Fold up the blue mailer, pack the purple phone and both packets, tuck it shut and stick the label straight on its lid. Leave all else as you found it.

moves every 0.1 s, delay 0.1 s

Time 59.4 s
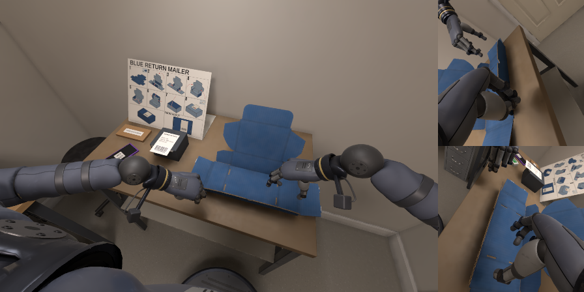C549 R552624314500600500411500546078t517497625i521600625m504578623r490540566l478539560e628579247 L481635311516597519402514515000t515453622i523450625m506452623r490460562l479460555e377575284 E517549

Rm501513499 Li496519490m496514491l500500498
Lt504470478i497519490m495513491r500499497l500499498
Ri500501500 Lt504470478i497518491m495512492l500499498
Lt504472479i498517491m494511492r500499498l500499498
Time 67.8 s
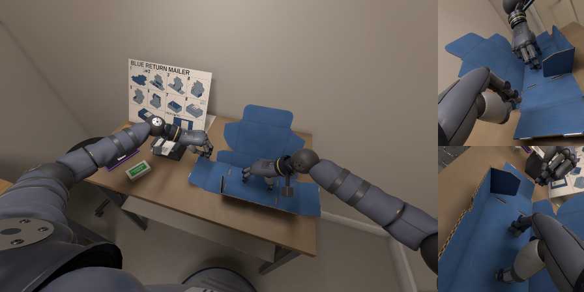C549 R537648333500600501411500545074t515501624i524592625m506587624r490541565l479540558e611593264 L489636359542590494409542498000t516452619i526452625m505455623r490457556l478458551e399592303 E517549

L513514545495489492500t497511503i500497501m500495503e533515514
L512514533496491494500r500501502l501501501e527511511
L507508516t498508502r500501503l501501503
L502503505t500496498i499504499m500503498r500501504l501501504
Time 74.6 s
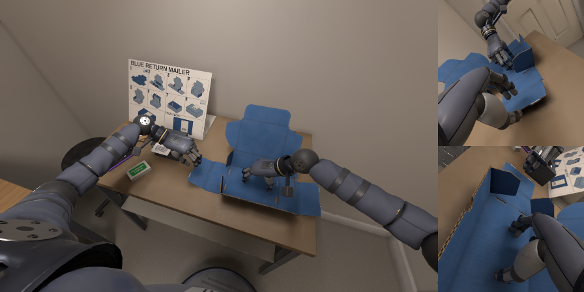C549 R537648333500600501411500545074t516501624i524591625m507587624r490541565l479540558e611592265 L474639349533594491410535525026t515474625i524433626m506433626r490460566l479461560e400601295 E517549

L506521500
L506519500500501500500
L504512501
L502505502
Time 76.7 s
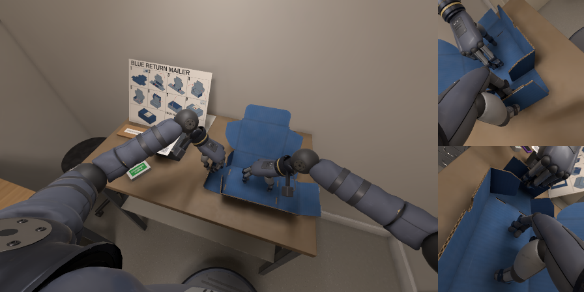C549 R537648333500600501411500545074t515500624i524591625m506587624r490541565l479540558e611592265 L493639343487599505405486527000t516464623i522451623m506451623r491459561l479460555e414600308 E517549

L503502502499500500500m499508495l500500498
Lt502477490i498509496r500499497l500500498
Ll500499498
L502502502
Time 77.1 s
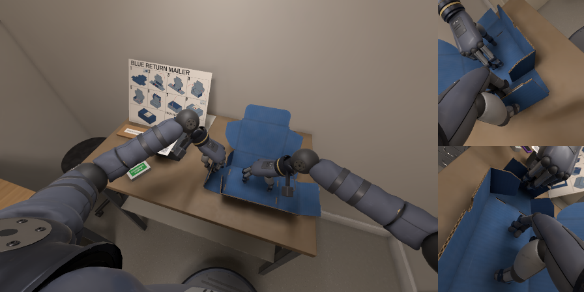C549 R537648333500600501411500545074t515500624i524591625m506587624r490541565l479540558e611592265 L494639343486599504405485527000t515463623i522450624m504450623r490459558l479460553e414600308 E517549

Lr499499498l500499499
L503501502500500500500
L507491501501500503500
L511479500501500507500
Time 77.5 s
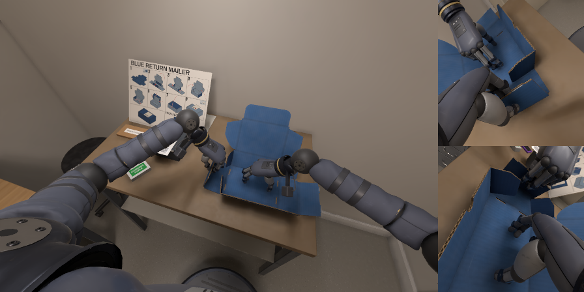C549 R537648333500600501411500545074t515500624i524591625m506587624r490541565l479540559e611592265 L494639343485599505405484527000t515463623i522450624m504450623r490458556l478459551e415600308 E517549

R505519497 L517474498502500508500
L521476497502500508500
L524480496502500509500
L527484495502500509500
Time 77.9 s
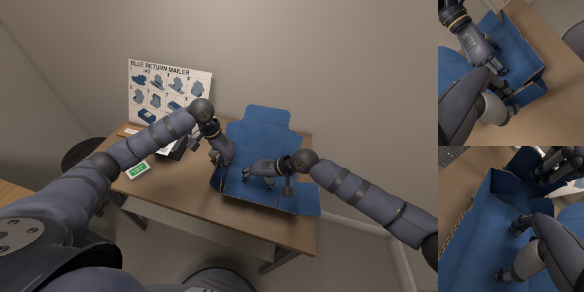C549 R537648333500600501411500545074t516501624i524591625m507587624r490541565l479540558e611592265 L500628341473596508408472527000t515463623i522450624m504450623r490458556l478459551e422597315 E517549

L530489495502500508500t502478491i499510495m501510494r500499499l500499499
L530492494502500507500
L521490496502500505500
hold
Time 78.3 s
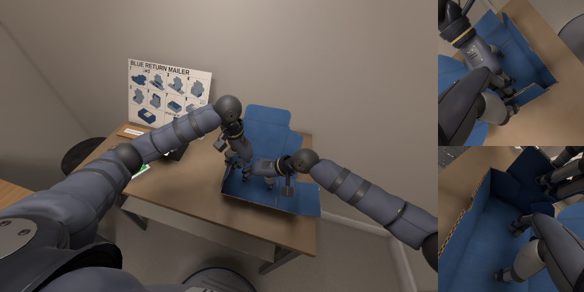C549 R536648333499600501411499545074t516500624i524591625m507587624r490541565l479540559e611592264 L511624338462592511412460526000t515462623i523449624m505449624r490457555l478458551e437594321 E517549

Lt502477490i496514494m499514493
hold
Lt502479491i498515494
L502498502499500499500t501489496i503507497m499506496
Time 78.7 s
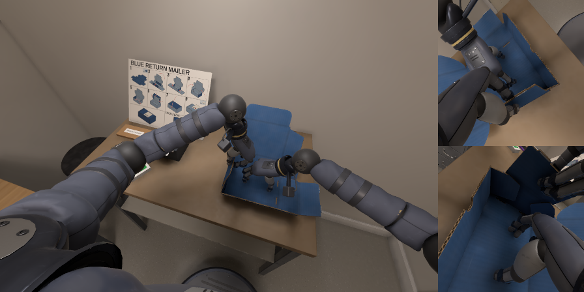C549 R537648333499600502411498545074t516500624i524591625m507587624r490541565l479540558e611592264 L512623338461591511412459525000t515463624i518451624m507450624r490457555l478458550e439594321 E517549

L501498502499500497500t500499499i503498500m499498500
L502498502499500495500t500500499i501496500m499497500
L505500500498500493500t500501499i500496500m499496500
L510504499496500490500t500503500i500496500m500496500
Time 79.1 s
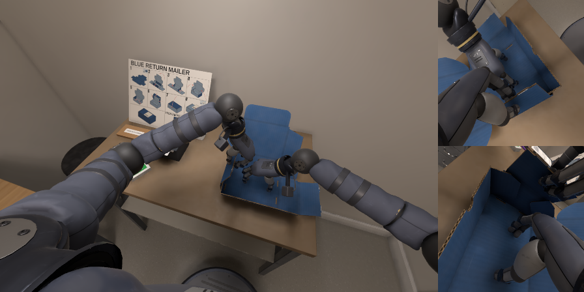C549 R537648333500600501411499545073t516501624i524591625m507587624r490541565l479540559e611592265 L513623338467594510410465526002t515464623i521447624m506447625r490457555l478458550e438594321 E517549

L513506499495500486500t500508500i501490500m500489500r500502502l501502502
L514509499495500483500t500514501i502486501m500486501r500501503l500501503
L515512498495500483500t500513501i502488501r500502507l501502506
L513515499494500483500t500510501l500500504
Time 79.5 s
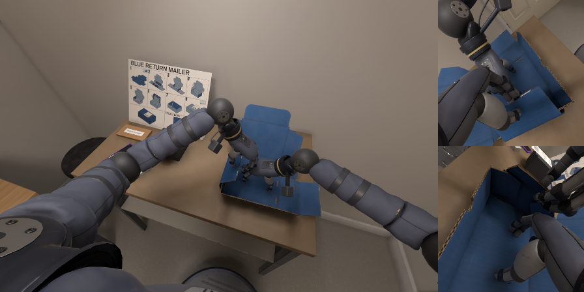C549 R537648333500600501411500545073t516501624i524591625m506587624r490541565l479540559e611592265 L519625336489599504405488527026t515476624i522435625m506435625r490458558l478459553e435599317 E517549

L509517499494500483500t500506500m500496500r500501503l500501502
L500512502495500483500t500503499m501491502r500500502l500500502
L488501505494501483500t500501500i501494501m501487504r500500502
L475492510494501484500t500501501m501488503
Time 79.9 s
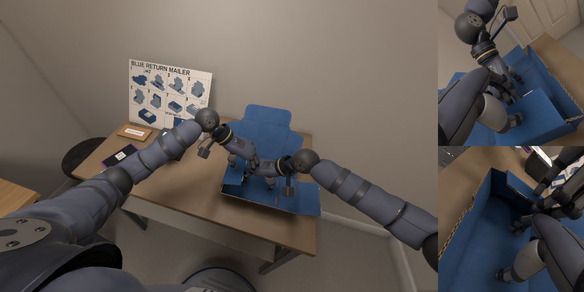C548 R537648333500600501411500545073t515501624i524591625m506588624r490541565l479540559e611592265 L521627336516599497405516527032t515480623i523433625m506434624r490460563l478460557e429606310 E517549

L463487513495500486500i501498500m500497501r500500502l501500501
L455488515497500491500t500499500i500501500m500502499r500500502
L451492517498500495500t500498500i500501500l500500501
L449497518498500496500t500497500l500501501
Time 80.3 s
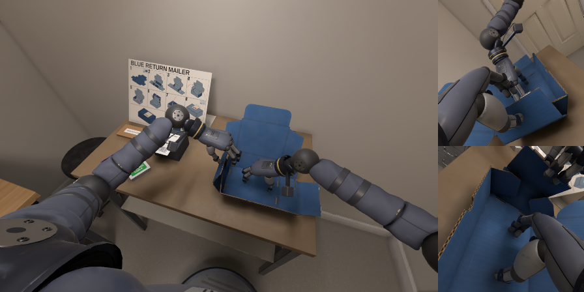C549 R537648333500600501411500545073t516501624i524591625m506588624r490541565l479540559e611592265 L505621340533594491410534526037t515481624i524430625m507429625r490460565l479460558e416607303 E517549

L448503518498501495500t500496500m500501500
L461504513498501496500t500496500
L484503507
hold
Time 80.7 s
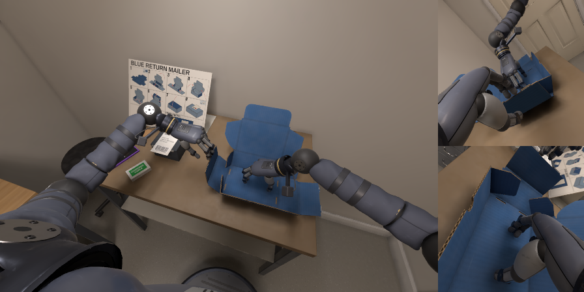C549 R537648333500600501411500545073t516501624i524590625m506587624r490541565l479540559e611592265 L486621345540591489412541525032t515477624i524431625m507430625r490460566l478461559e405603298 E517549

hold
hold
hold
R506503496t499507501i500497501m500496501 L509499501501497505500t500505500i500495500m500495500
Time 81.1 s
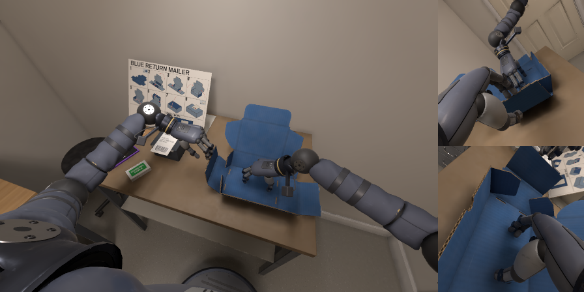C549 R537648333500600501411500545073t516501624i524591625m506588624r490541565l479540559e611592265 L486621345539591489412541526031t515476624i524431625m507430625r490460566l478461559e404603298 E517549

R508486494t500521500i499491501m500490500r500500499l500500499 L517497499502495511500t500514500i500486500m500486500
R508467495t502534496i499483500m500480497r500500497l500500497 L520494497502495513500t500520500i500480500m500480500
R507455494t503543489i498478497m499478494 L520494494503495513500
R511456487t499496500i501500499m500500501r500500503l500499502 L519495494503495513500
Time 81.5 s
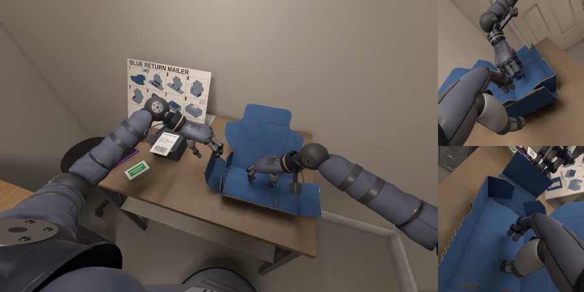C549 R539638330500600500411500545033t516528623i523577626m506574623r490541563l479540557e614589262 L492619344525597493405525520063t515492625i524414626m507414625r490460566l478461559e405601300 E517549

R517462479501500499500t498490503i501500500m500500503 L519495495502495513500
R524477470502500499500t498489505i501498502m501501504r500500503 L523496495502495513500
R529491462502500500500t500500501i500496501m500497501e528486459 L529498493503495512500
R531497458502500500500t500504500i500495500m500495500 L534503490503496507500
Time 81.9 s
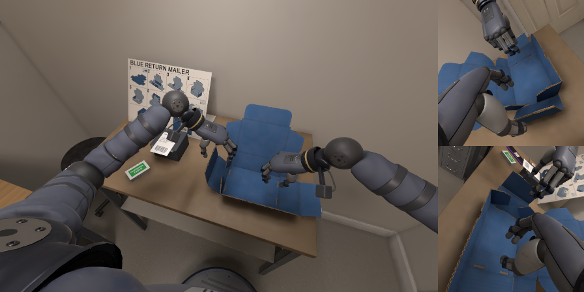C549 R548625319501600503411500545029t515527624i524572626m506570625r490540566l478539559e623581254 L501618342505600498401505513072t515497624i524410625m507410625r490460566l478461559e412598307 E517549

R530499457503499499500t500505500i500493500m500495500 L536509489501498503500
R523505461505499500500i500494500m500495500 L530516491
R510506478t500504500i500494500m500495500 L515512496
Rt500504500i500493500m500495500
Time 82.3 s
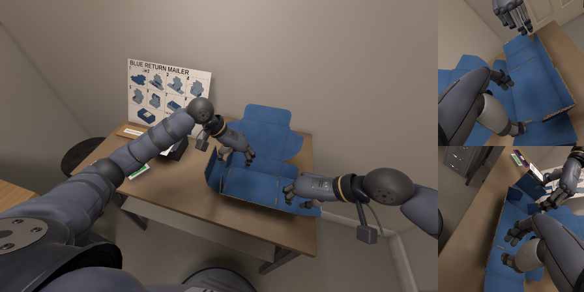C549 R559625302501600509411497545018t515532625i524565626m506564625r490540566l478539559e633575232 L514622338499600499401500511072t515497624i524410625m507410625r490460566l478461559e424601312 E517549

Rt500504500i500494500m500495500
R499500501500500500500t500504500i500493500m500495500 L499500501500500500500
R503502492502500500500t500504500i500493500m500495500 L504504498
R507506481504500501500t500505500i500493500m500495500 L510510494
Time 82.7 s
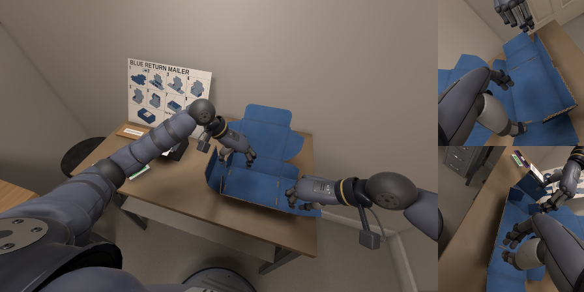C549 R559625301501600509410497544007t515536625i524558626m506558625r490540566l478539559e634574230 L515622338500600500401500511072t515497624i524410625m507410625r490460566l478461559e425601311 E517549

R507516471507499502500t500505500i500494499m500495500 L513521493
R503526463511499503500t500505500m500495500 L515531495
R500523470510499503500t501515494i498491496m499492496r500500499l501501499 L512526497
R500510487t504530485i496485493m499486492r500500497l501501498 L505512498
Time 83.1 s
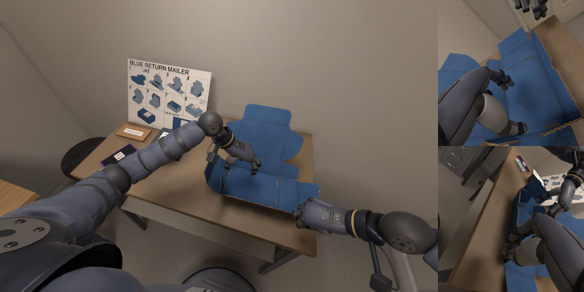C549 R561633289498598522410488543000t515541625i524551625m506552626r490540566l478539559e636570215 L520633336499600499401499511072t515497624i524410625m507410625r490460566l478461559e428605310 E517549

R500502498501500501500t504531483i495484493m499486491l501501497
Rt503520490i495489495m501491495r500500497
Rt501500500i497498499m502502501r500500497l501500498 L500500501
Rt499490505i499502500m501508504r500500497l500500498
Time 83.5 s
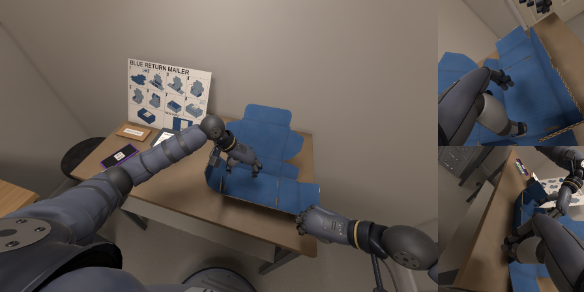C549 R561634287496597524410486542000t516558618i523546624m505541619r490540563l479540556e636569211 L521634336500600500401500511072t515497624i524410625m507410625r490460566l478461559e429606309 E517549

R500504501503498501500t499487507i501503500m500510506r500500497l500500498 L505511499
R499510504508495502500t498487505m500511505r500500497l500500498 L511529497
R499513506510493503500i502502501r500501498l500501499 L512535496
R499515506511492504500t497487504r500501500 L508528497
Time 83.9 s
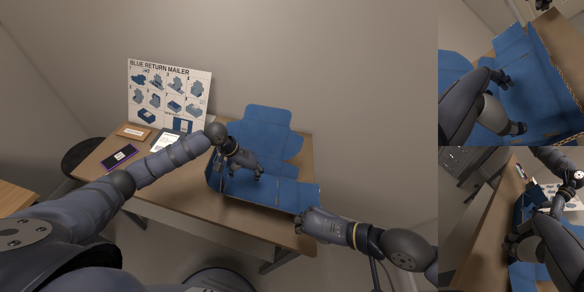C549 R561637289493595531409481536000t516558619i524548623m505543619r490540559l479540554e636569211 L524642335500600499401500511072t515497624i524410625m507410625r490460566l478461559e431608308 E517549

R498519508511493506500l500500501 L504521499
R497525510509495507500i501502501m500509505e493525501 L501518499
R498523511508496506500t496487504m499509505r500500501e490530497 L498517499
R499513507i501502502e493519496 Li500498500m500497501
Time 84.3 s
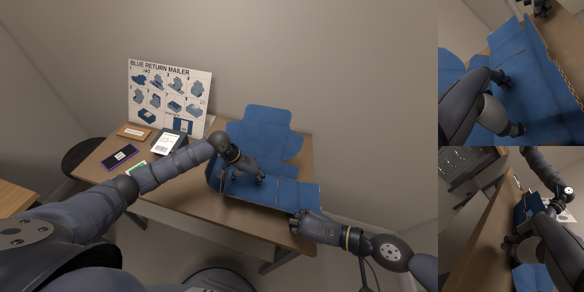C549 R559646294481588544408468524000t516557618i525548624m505544619r490541560l478540554e635576212 L527648335501600500401501511072t515498624i524411625m507412625r490460566l478461559e433611306 E517549

Ri502502501
Rt496487504 L497517500i500497500m500496501
Rt495488504 Lt500497501m500495501
Li500496500
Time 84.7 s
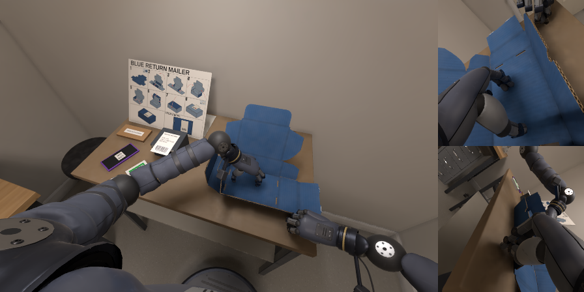C549 R559648295479586546408466522000t516555618i526548624m505544619r490541560l478540554e633581211 L527648335501600500401501511072t515499624i524411625m506412625r490460566l478461559e433611306 E517549

Rt495488504 Lm499494501
R502501503i502502501 Lt501497500
R502501504 Lt501496500i500495500m499493501
hold
R501502503i501502501
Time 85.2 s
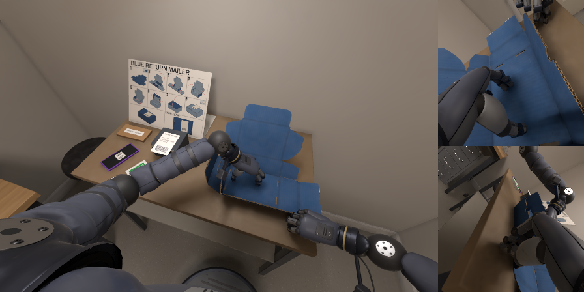C549 R560648295479586546408467522000t516554618i527549625m505544619r490541560l478540554e633581211 L527648335501600500401501511072t515498624i524410625m506411625r490460566l478461559e433611306 E517549

Rm499509506 Lm500493502
Rt494489503 L499517500499500501500i500495500
R503500507
R508497515500500501500 Lt501496501i500500499
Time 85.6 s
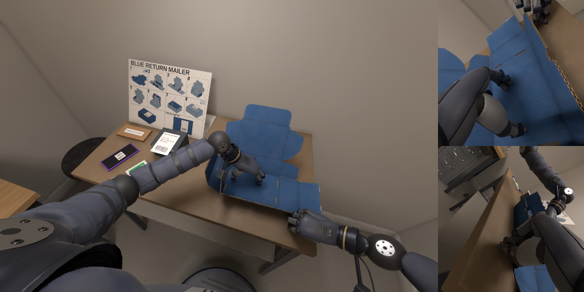C549 R560648295479587546408466522000t516553618i527549625m505543619r490541560l478540554e633581211 L527648336501600501401501511075t515498624i524406626m506411625r490460566l478461559e433611306 E517549

R510495522500499502500i501501500 Lt501495501i500503500m500491501
R509495523499499503500 Li500503500
R506494525497499504500i502502501m498510506 Lt501494501m500490501
R502494528495499505500
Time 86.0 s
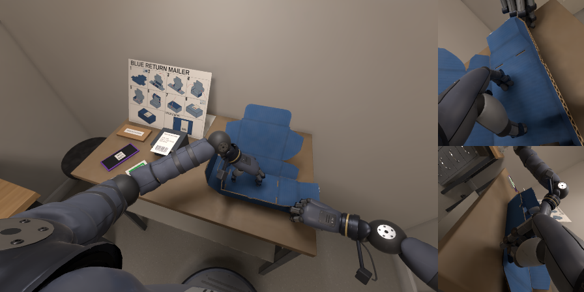C549 R563645303476586545409464521000t516553618i527549625m505543619r490541560l478540554e632583214 L527648336501600501401501511074t515499624i524408625m506411625r490460566l478461559e433611306 E517549

R496495529491499506500 Lm500489502
R490497528488498507500e494509534 Lt501494501i500502500
R483498525487497507500t494491503
R477499521486496506500 Lt501493501m500488502
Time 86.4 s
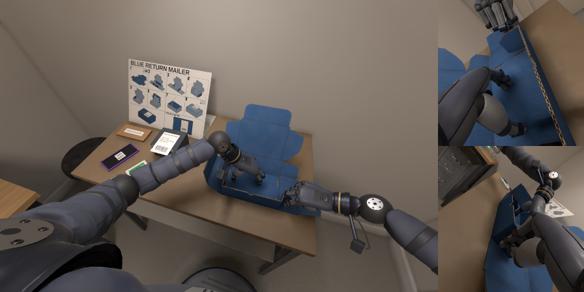C549 R559643314466589532412458524000t515552618i528550626m504543620r490541560l478540554e630588226 L527648336501600501401501511073t515498624i524409625m506411625r490460566l478461559e433611306 E517549

R473501515487497505500
R470503507490499502500
R476504502493500500500 Lm499487501
L498518499i500499500
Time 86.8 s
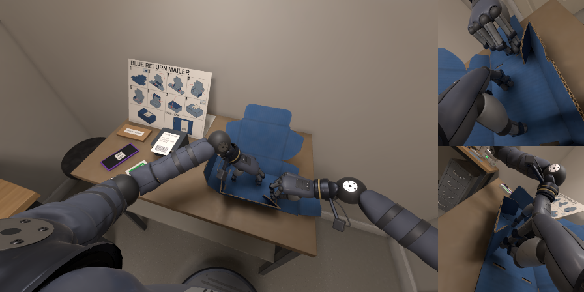C549 R547643318460591515414458528000t515552618i527549625m504543620r490541560l478540554e625592239 L527648335501600501401501511072t515498625i524410625m507411625r490460566l478461559e433611306 E517549

R499502502
hold
Rm498510505 Lm499488501
Rt494491502
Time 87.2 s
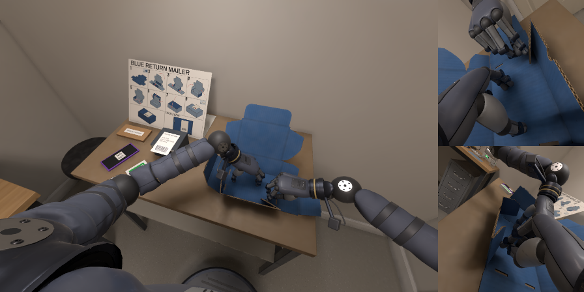C549 R545643318461591514414458529000t515552618i528549625m504543620r490541560l478540554e624592241 L526648336501600501401500511073t515497625i524409625m506410625r490460566l478461559e433611306 E517549

Lt501494500m499487501
hold
hold
hold
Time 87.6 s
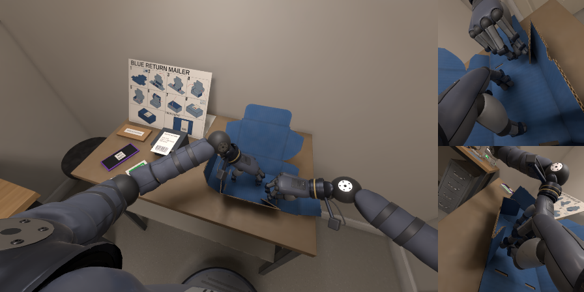C549 R545643318461591514414458529000t514550618i527549625m503550623r490541560l478540554e624592241 L527648336501600501401501511073t515497624i524409625m506409625r490460566l478461559e433611306 E517549

Rt496494502m500502501
Ri500501500
R505502502t500512495i498494498m500493496l500500501
R521500501505501499500t502527486i495488495m500484491l501500500 Lm500487501
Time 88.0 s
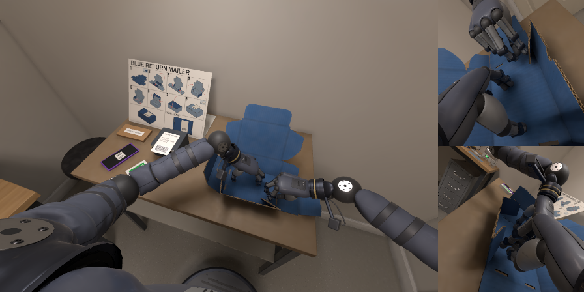C549 R545643318461591514414458529000t511544620i527548625m502553625r490541560l478540554e624592241 L526648336501600501401501511073t515497624i524409625m506409625r490460566l478461559e433611306 E517549

R539497501508502498500t504533480i495486492m499483488r500501498l500501498e512490477
R546492501502505496500t502523486i496491495m498484490l501501498e515481481
R544489503494508495500t499514491i500497498m492488493r499501497l500501498e514477488
R542488509491509497500t500505496i505500501m492492496r499501497l500501498e510481494
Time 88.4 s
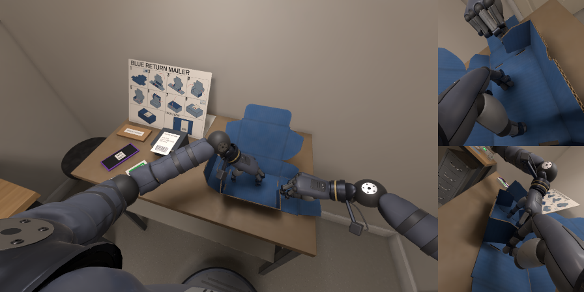C548 R562640318466592520414461532000t509551617i518542622m510555626r490542558l479541553e629588234 L526648336501600501401501511073t515497624i524409625m506409625r490460566l478461559e433611306 E517549

R540489516492509500500t501497500i507504502m495495498e506487500
R536493527495509504500t503491503i504508504m503499500r500501498l500501498
R531497537498508508500i501506503r500501500l500500499 Lm500488502
R526502542500508510500m501499500r500500502l501499502
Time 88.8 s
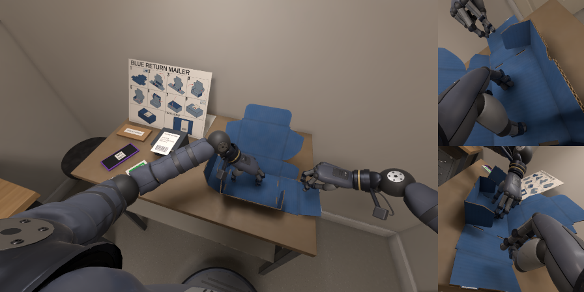C548 R578636326466593516420463547000t510545618i526548625m502554626r490543556l478542551e631582234 L526648336501600501401501511073t515497624i524409625m506409625r490460566l478461559e433611306 E517549

R522507544500509510500t502512496i497494498m500492496r500499503l501498503
R516513544500511509500t501493502i500502501m502498500r500497510l501497509
R512516542501511508500t501492503i500503501e481514527
R507512526500507505500r500499506 Lm499488501
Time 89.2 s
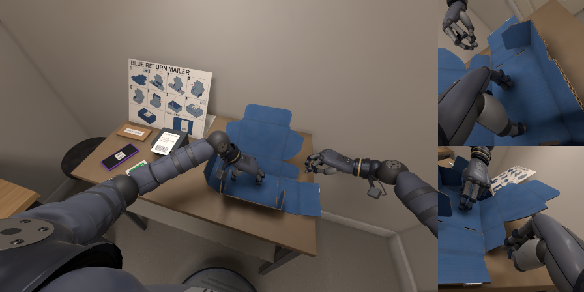C549 R586638344455587522434451557000t511543620i524548625m503552625r490541563l479539557e624590245 L526648336501600501401501511073t515497624i524409625m506409626r490460566l478461559e433611306 E517549

R503505510t501496502
Rm501499500 Lt500495501
Rt502500501
hold
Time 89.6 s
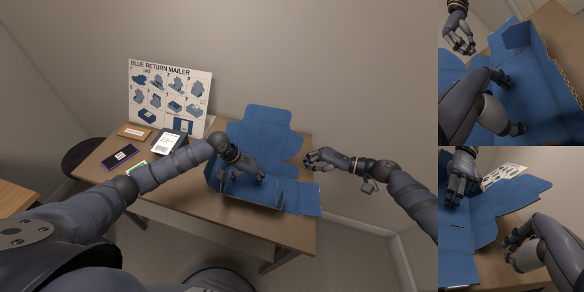C548 R587640348454585524438449560000t512536623i525550626m505552626r490540566l479539560e621592250 L526648336501600501401501511073t515497624i524409625m506409626r490460566l478461559e433611306 E517549

Rt502501500i499497499m500498499 Lt501495501
R501503503t503517493i496490495m499490494r500500498l500501498 L499518500
Rt505531484i494483491m499484489r500500497l501500497
Rt506534481i495483491m499483489r500500497l501500497 Lm500489500
R501502503t504524487i497487493m500489493r500500497l501501497
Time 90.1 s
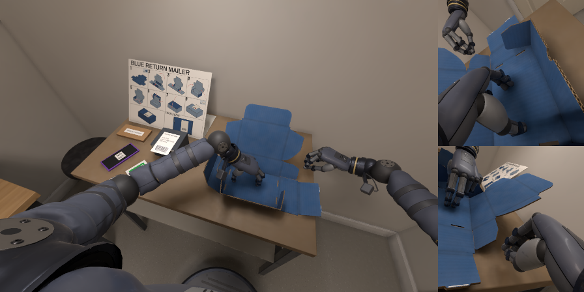C549 R587640348454585524438449560000t514542621i523546624m504547623r490540564l479539558e621592250 L526648336501600501401501511073t515497625i524409625m506409626r490460566l478461559e433611306 E517549

Rt503515493i498492496m499493496r500500497l501500497
Rt501507496i500495497m498496498r500500497l500500498 Lt500496500i500502500m500500501
Rt500499500i501499500m499500501r500500497l500500498e498505499 Lt500491500i500505500m500505500r500500498l501500499
Rt500491502i500503502m502504502r500501497l500500498e494511498 Lt500485500i500508500m500508500r500500497l501499497
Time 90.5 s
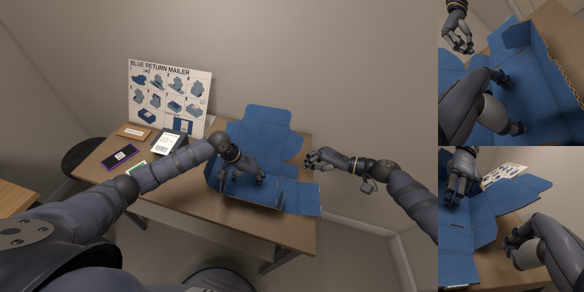C549 R586640348454585524438449560000t514545620i524547624m503547623r490540561l479539555e621592250 L527648336500600501401500511074t515498625i524409625m506407625r490460566l478461559e433611306 E517549

Rl500501498e490515497 Lt500485500i500506500m500508500
Rm501502501r500501499l500501499e488517498 Lt500487501i500504501m500505501r500500497l501500497
R500502502500500500500t500505499i499497499m500497499r500501501l500501501e488517499 Lt500490501i500502501m500504501r500500497l500500498
Rt503522491i497489494m500489494e487516499 Lt500492501i500501501m500502501l500500498
